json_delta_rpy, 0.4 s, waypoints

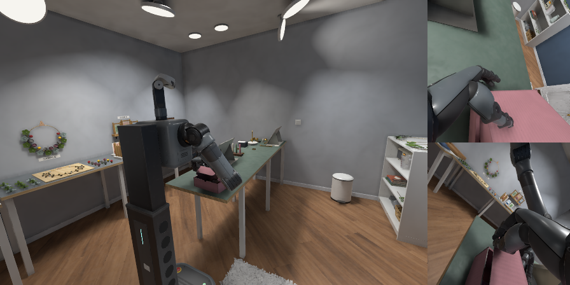R 390 91 170, 16 36 -92, 9 92 37, 0, tips 17 41 123, 24 52 125, 6 51 124, -13 52 121. L 569 90 112, -43 -81 -40, -80 13 59, 88, tips 17 4 123, 29 -101 125, 6 -101 125, -17 -101 121. Base. Camera -640 -726 649, 83 52 -20, 52 -85 -4

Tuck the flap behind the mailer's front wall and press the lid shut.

{"right": {"position": {"x": 12.0, "y": -2.0, "z": -39.6}, "rotation": {"roll": -0.2, "pitch": -1.3, "yaw": -0.5}, "thumb": {"thumb_x": 0.7, "thumb_y": 2.5, "thumb_z": -0.7}, "index": {"index_x": 0.0, "index_y": -2.8, "index_z": -1.2}, "middle": {"middle_x": 0.0, "middle_y": -0.6, "middle_z": -0.9}, "ring": {"ring_x": -0.4, "ring_y": 0.1, "ring_z": 0.0}}, "left": {"position": {"x": -2.7, "y": 0.3, "z": -2.1}, "rotation": {"roll": 0.0, "pitch": -1.6, "yaw": 0.0}, "grip": 0.93, "thumb": {"thumb_x": -0.4, "thumb_y": 2.1, "thumb_z": 1.1}, "index": {"index_x": 0.1, "index_y": -0.9, "index_z": -0.7}, "middle": {"middle_x": 0.0, "middle_y": -0.2, "middle_z": 0.0}, "ring": {"ring_x": -0.2, "ring_y": 0.2, "ring_z": 0.1}}}
